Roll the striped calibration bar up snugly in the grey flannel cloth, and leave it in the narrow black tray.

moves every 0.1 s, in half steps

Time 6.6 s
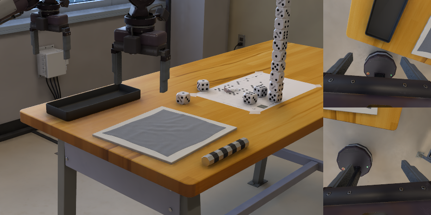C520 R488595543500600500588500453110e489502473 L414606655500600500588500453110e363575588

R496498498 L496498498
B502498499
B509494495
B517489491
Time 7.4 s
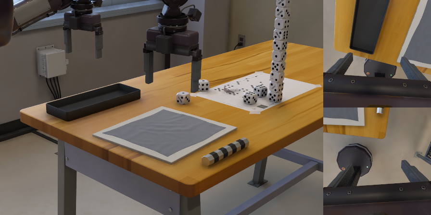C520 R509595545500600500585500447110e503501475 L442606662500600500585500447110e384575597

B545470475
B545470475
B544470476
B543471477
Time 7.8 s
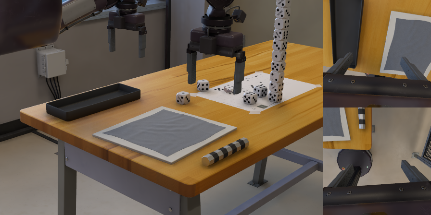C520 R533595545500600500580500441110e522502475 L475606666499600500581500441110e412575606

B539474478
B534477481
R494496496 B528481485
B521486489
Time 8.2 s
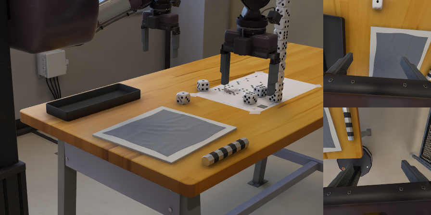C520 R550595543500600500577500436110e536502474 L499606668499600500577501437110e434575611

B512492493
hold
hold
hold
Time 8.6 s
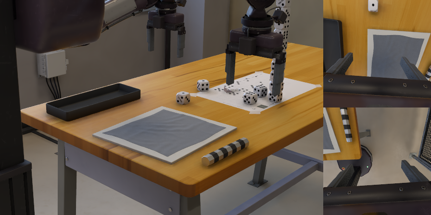C520 R551594543500600500577500436110e539502474 L501606667500600500577500436110e439576612

L500500500
hold
hold
hold
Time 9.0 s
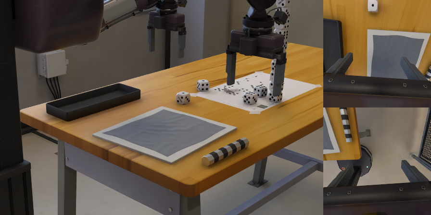C520 R552595543500600500577500436110e539502474 L503606668499600500577500436110e439575613

hold
hold
hold
hold
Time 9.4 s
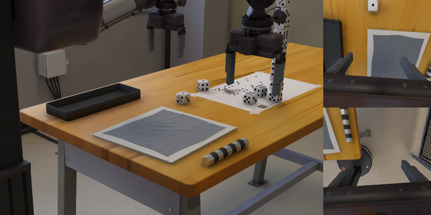C520 R552594543500600500577500436110e539502474 L502606668499600500577500436110e439575613

R500500498
R500502496502504500500
R500504496504508502500
R502508494504510504500
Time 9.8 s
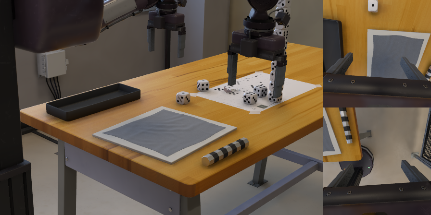C520 R553596543499600502574502433110e539504473 L502606668499600500577500436110e439575613

R502512494504512504500e500512494
R502516496506514504500e498518490
R500522498508516506500e498530486
R500528498508516508500e500540488
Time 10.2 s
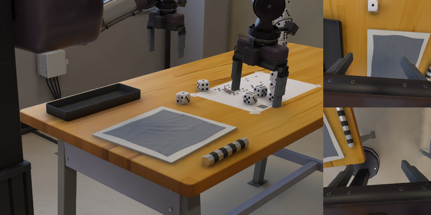C520 R554600542494600507566509425110e538509470 L502606668499600500577500436110e439575613

R496532502508516510500e502546490
R490538510510516510500e502554492
R484542518510516512500e504564494
R478544526510514512500
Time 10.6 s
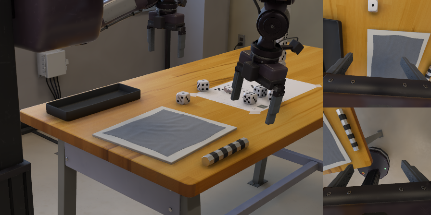C520 R552610546486598515554520419110e538519468 L502606668499600500577500436110e439575613

R474546534508512512500e510570512
R470548542506508514500e512576522
R466548552506504514500e516570534
R462546558504500512500e518560542
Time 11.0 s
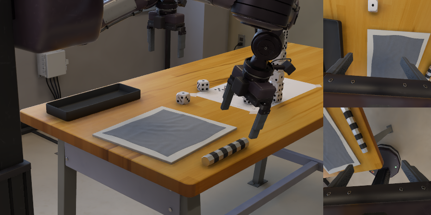C520 R545621556477595521547530417110e541533472 L502606668499600500577500436110e439575613

R458542560502498508500e520550550
R458538562500496506500e522542558
R460536560500492504500e522534564
R466532558498488500500e522524570
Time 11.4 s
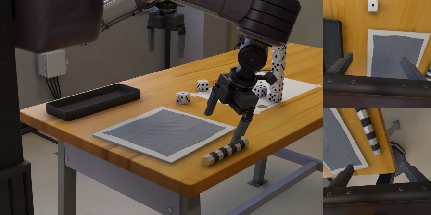C520 R537630569472594519550532420110e545542484 L502606668499600500577500436110e439575613

R472526554496488496500e522516576
R480522548494488492500e522502576
R488518540492486490500e520492574
R496514534492486488500e516488574
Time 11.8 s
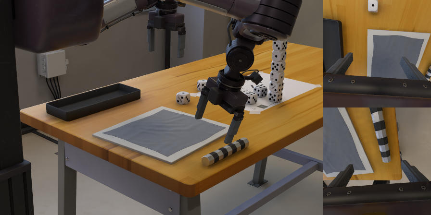C520 R534635580475596512560524424110e550543501 L502606668499600500577500436110e439575612

R506512530492488484500e512486568
R514506524494488482500e510478562
R520502520494490484500e506478556
R524500516494492484500e504476552
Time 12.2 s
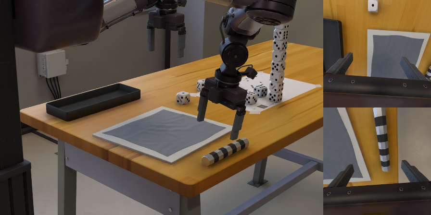C520 R538637585487599505569513428110e552538513 L502606668499600500577500436110e439575612

R524498512494492482500e502478550
R524494510494494484500e502476538
R522494506496496488500e500484534
R518494506496496490500e500486522
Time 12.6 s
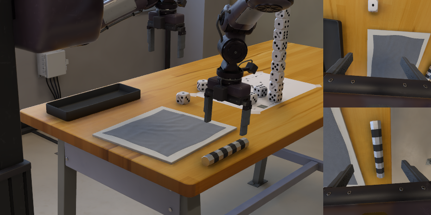C520 R543636588498600501573502431110e552533521 L502606668499600500577500436110e439575612

R510494504e498492522
R504496500500498496500e498498514
R500498500500500498500
hold
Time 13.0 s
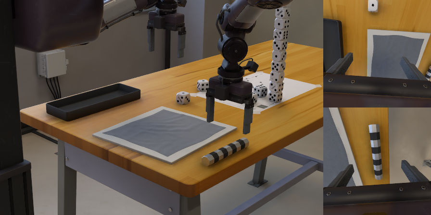C520 R545636588500600500573500432110e552532523 L502606668499600500577500436110e439575612

hold
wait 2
R496498498
R494496498
hold
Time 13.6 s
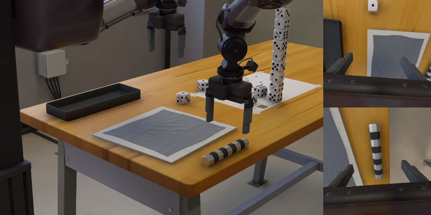C520 R544636588500600500573500432110e552532523 L502606668499600500577500436110e439575612

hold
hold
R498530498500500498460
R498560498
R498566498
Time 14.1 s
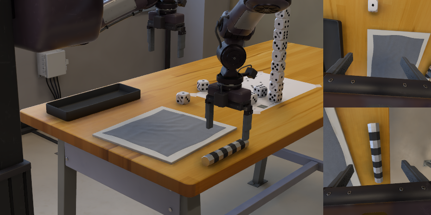C520 R544643588500600500573500432110e551535524 L502606668499600500577500436110e439575612

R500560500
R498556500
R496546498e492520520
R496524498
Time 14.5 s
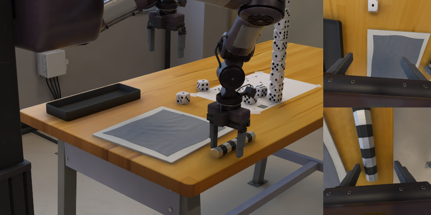C520 R545655588500600500573500432070e550541528 L502606668499600500577500436110e439575612

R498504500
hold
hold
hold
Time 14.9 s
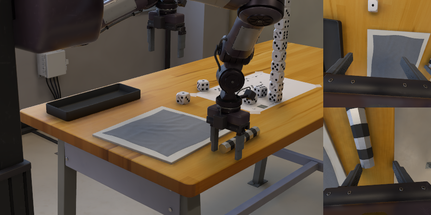C520 R545656588500600500573500432070e550541528 L502606668499600500577500436110e439575612

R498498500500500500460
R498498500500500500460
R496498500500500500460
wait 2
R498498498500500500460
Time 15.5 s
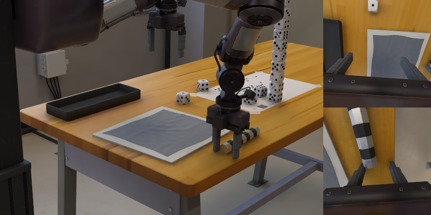C520 R545656588500600500573500432047e549542528 L502606668499600500577500436110e439575612

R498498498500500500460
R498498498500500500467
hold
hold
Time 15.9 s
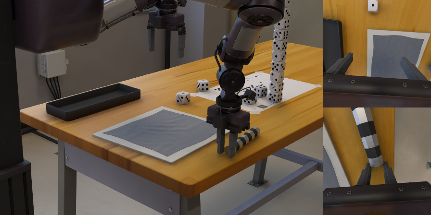C520 R545656588500600500573500432019e550542528 L502606668499600500577500436110e439575612

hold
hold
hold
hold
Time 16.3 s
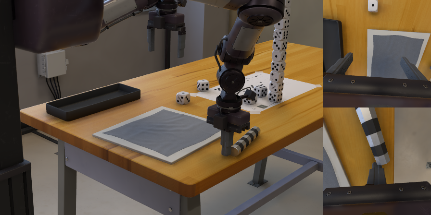C520 R545656588500600500573500432000e550542528 L502606668499600500577500436110e439575612

R496464498500500498540
R498434500500498498540
R512438518500492500540
R528460538500486500540
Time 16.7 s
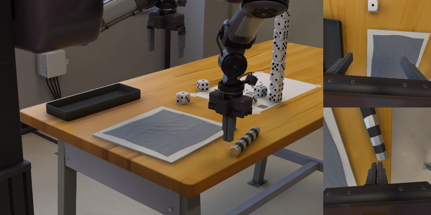C520 R547645590500600500576500435009e551537526 L502606667499600500577500436110e439575612

R542478556500480500540
R550492566500478500540e482494572
R550498566500478500539
R548496562500478500500
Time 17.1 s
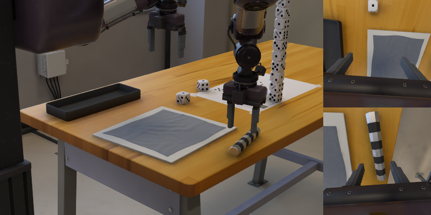C520 R558644605500600500586500449067e548535539 L502606668499600500577500436110e439576612

R526496536500486498500
hold
hold
R498498496
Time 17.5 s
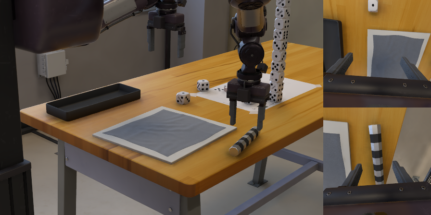C520 R560643608501600500588500452070e545536545 L502606668499600500577500436110e439576612

R498504498
R498528494
R498550490500502502500
R498554492
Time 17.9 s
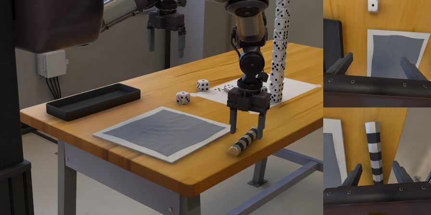C520 R561651607499600500587501451070e544540546 L502606668499600500577500436110e439576612

R498546496500500500500
R498524496
R496504498
hold
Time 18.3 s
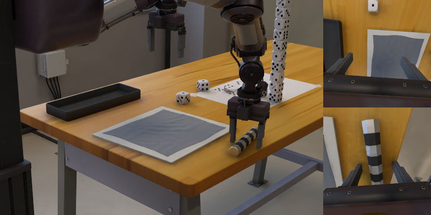C520 R561656606500600500587500452070e542544547 L502606668499600500577500436110e439576612

hold
R498498500500500500460
R498498500500500500460
R496498498500500500460
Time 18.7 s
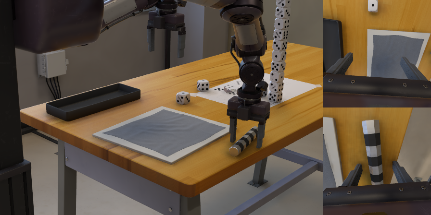C520 R561656606499600500587501452069e542544548 L502606668499600500577500436110e439576612

hold
R496496498500500498460
R496496498500500498460
R498498498500500500466
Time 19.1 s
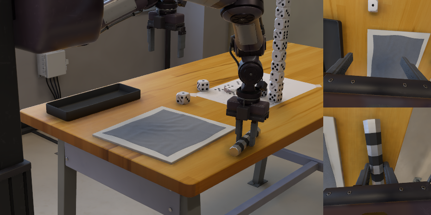C520 R561656606500600500587500452030e542544547 L502606668499600500577500436110e439576612

hold
R498498498
hold
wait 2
R492468500500488500500 L484510492518500484460
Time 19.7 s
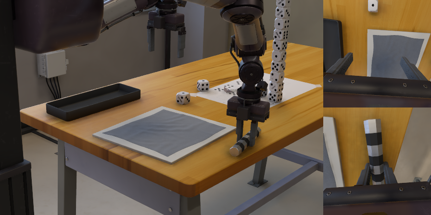C520 R561656606500600500587500452027e542544547 L502606668499600500577500436110e439576612

R482442502500476500500e514458496 L472520484536500470460e412578458
R462442506500466500500 L466520476542500464460e380580468
R440460508500460500500 L464516476542502464500
R432480514500460500500 L466520474534510468500
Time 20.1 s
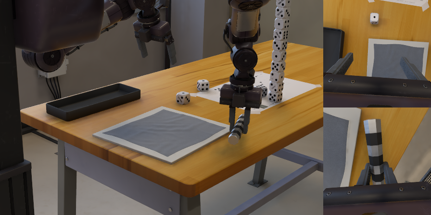C520 R553646607500600500597500474027e545535546 L496610663523592530577501436102e414592605

R434492516500462500500 L468524474528518472460
R430496516500460500500 L466526466518530480460e374502530
R422496516500456500500 L460528458506544492460e426504488
R416498516500454500500 L458528456502552498472e466510458
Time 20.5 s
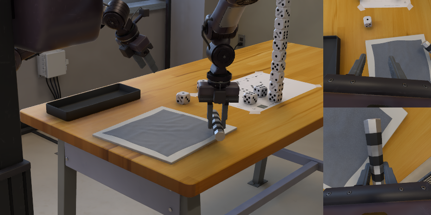C520 R537646611500600500600500506027e543534550 L489616656544583534560501420044e387594607

R416498514500456500500 L458528456500554500500e484510462
R416498514500456500500 L460530456500556502500
R418498518502454500500 L460530458500556502500
R418498518502454500500e468496542 L456530460498554504500e456480540
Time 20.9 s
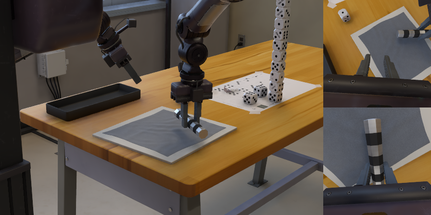C520 R519646615500600500591500541027e538534557 L480622646554583514522502402030e381596602

R418498516500454500500e464494546 L454530458498554504500e436464570
R422502514500458500500e464500542 L454528458500554502500e432454576
R432506512500462500500e464506538 L454528456500554502500e440448574
R448512508500470500500e468510530 L454528456498556502500e452442574
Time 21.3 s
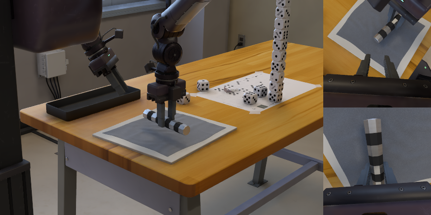C520 R502647619500600500573500568027e530533566 L470629636553584490480501402030e365586616

R462520506500478502500e472514524 L454528458498556502500e464442570
R478524502502488502500 L454528458500554502500e476444564
R492524498502496500500 L454528460500554502500e490452552
R498518496 L464520470500540502500e500470534
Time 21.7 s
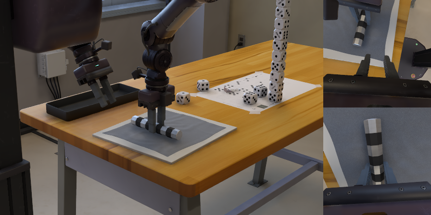C520 R496653620500600500565500576027e526537569 L460635627543585469441500419030e359574629

hold
L496500496
hold
hold
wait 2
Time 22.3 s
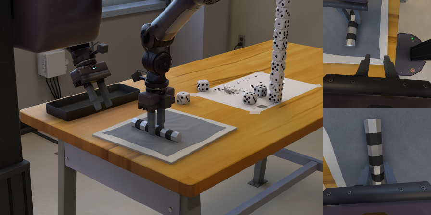C520 R496654620500600500565500576027e526537570 L458636625540585466435500424030e359573631

R504498496 L502498496
hold
hold
hold
R500498498500500500515
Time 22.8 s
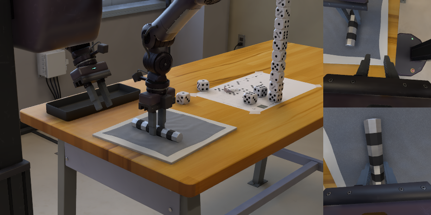C520 R497654620500600500565500576027e526537569 L458636625540585466435500424030e359573631

hold
hold
R500498496
hold
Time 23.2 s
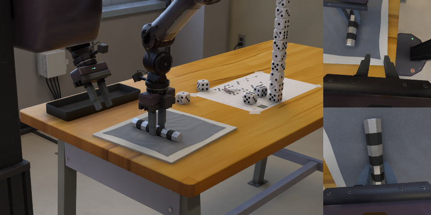C520 R497654620500600500565500576034e526537569 L458636625540585466435500424030e359573631

hold
hold
L500498498
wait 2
R500492496 L502500496502500502500
R504466494 L510510490512500514500e534504516
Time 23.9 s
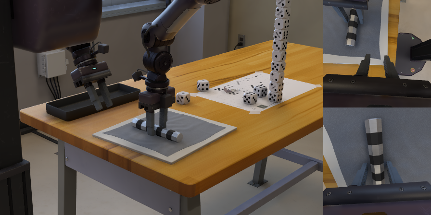C520 R497653619500600500565500576042e526537569 L458637625539586467436500424030e359573631

R510444486 L520520486520500524500e562508528
R512452462 L524522484524502526500e576510530
R512474438 L524520484524500528500e586508528
R510492422 L522520484524500528500e596504526
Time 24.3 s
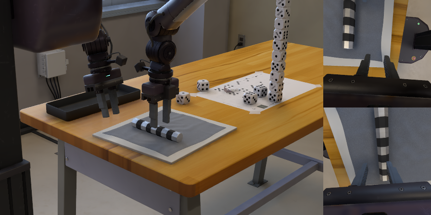C520 R499644610500600500565500576042e534530563 L464642622520597483435499424030e375575637

R508506414 L522518484524502528500e604492530
R508510412e538514444 L522518484524500528500e618466540
R508508422e536520442 L518516490522500524500e618446542
R504506454e520514466 L508508498514500514500e572460524
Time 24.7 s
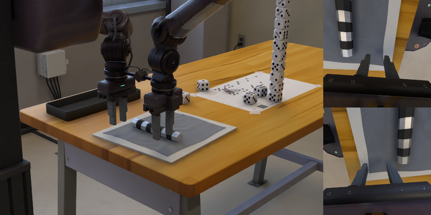C520 R501646592500600500565500576042e542531551 L469646619501600499435500424030e399568645

R502502486
R496498498 L494500498500500502500
hold
hold
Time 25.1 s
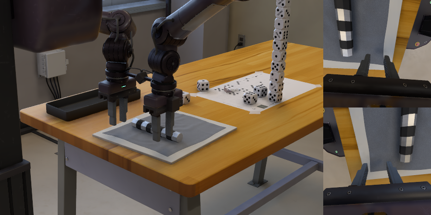C520 R501646592500600500565500576042e543532550 L468646620500600500435500424030e402566646

hold
R500502498500500500488 L500502498
R500516500 L500516498e502496504
R498532500 L498532498500500498500e506490506
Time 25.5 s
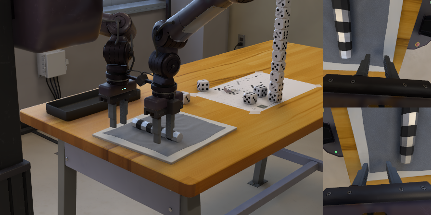C520 R501649592500600500565500576033e543533550 L469649619500600500435500424030e402566646

R498534500 L500534500e508488508
R498528500 L500528500e510488506
R498520498 L500518498e508494502
R498512498 L498512498
